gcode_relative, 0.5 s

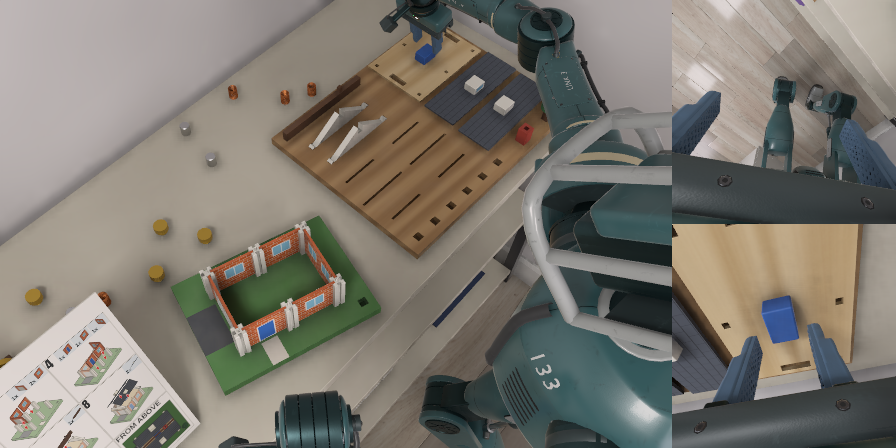R 309 -772 71, -15 -21 -97, 83 -55 -1, 43. L 349 187 261, 0 0 -100, 0 -100 0, 110. Base. Camera 295 368 1114, 10 -53 -84, -98 -18 0

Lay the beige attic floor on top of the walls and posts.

T1 G91 G1 X-0.6 Y0.4 Z-11.3 A-0.4 B0.0 C-0.1 S43.1
